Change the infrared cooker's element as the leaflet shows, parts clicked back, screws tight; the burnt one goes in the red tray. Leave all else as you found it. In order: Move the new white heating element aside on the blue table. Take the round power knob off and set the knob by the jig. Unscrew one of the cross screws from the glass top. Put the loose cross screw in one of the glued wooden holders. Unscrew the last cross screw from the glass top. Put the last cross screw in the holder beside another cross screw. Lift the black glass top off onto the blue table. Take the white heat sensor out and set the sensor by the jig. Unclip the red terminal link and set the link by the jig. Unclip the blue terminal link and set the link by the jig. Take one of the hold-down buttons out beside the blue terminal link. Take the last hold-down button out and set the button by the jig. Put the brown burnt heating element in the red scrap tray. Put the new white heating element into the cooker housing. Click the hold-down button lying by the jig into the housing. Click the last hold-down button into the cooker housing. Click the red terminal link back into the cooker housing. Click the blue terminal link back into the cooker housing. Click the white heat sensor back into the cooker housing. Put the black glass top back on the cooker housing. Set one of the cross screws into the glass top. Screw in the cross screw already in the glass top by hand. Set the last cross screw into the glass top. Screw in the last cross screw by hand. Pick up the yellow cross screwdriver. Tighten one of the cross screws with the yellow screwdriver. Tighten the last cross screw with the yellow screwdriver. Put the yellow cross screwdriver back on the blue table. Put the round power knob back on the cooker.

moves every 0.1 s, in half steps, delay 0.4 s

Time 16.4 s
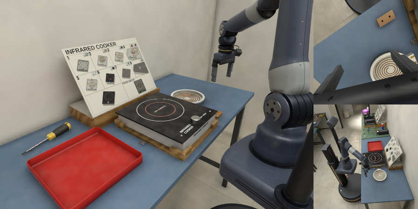C526 R580581483500600500420501440110e595483409

hold
B500496506
B501487520
R503500501 B503476537
B505467551
B505463557
B505464556
B504471546
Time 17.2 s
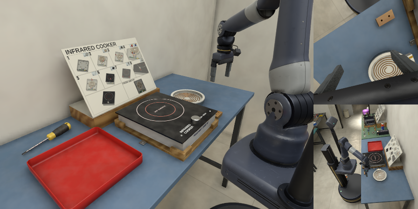C526 R578581483501600501422501437110e596483411

B502480532
hold
hold
hold
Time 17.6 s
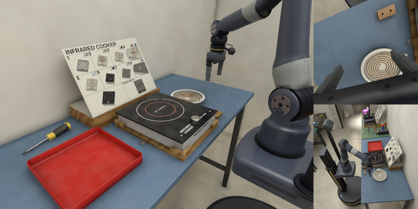C526 R571581488500600500434501425110e600483419

hold
hold
hold
R496502500500500500481
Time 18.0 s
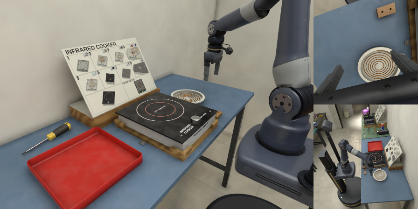C526 R568581489500600501437501423110e601483422

R464514501
R428528503500502500466
R411536503500512500500
R411536503500524500465
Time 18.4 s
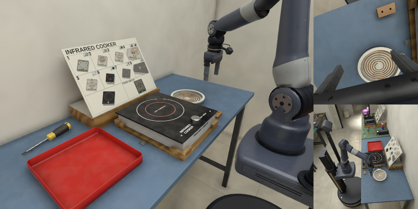C526 R568581489500600501437501423110e601483422

R412536505500532500500
R413536504501532502464
R411536503501530502500
R415536504499530503472
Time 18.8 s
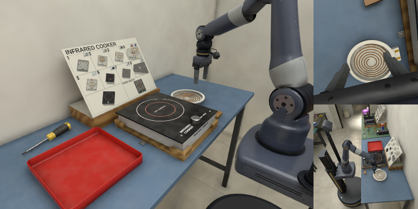C526 R553587490501600500432501427074e594486427

R431548504499530503500
R449554503500530500500
R474534500500518500500
hold
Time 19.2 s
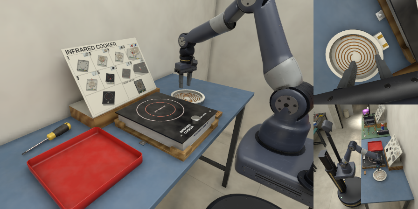C526 R533595491501600500417501445038e582493435

R502498499
hold
hold
hold
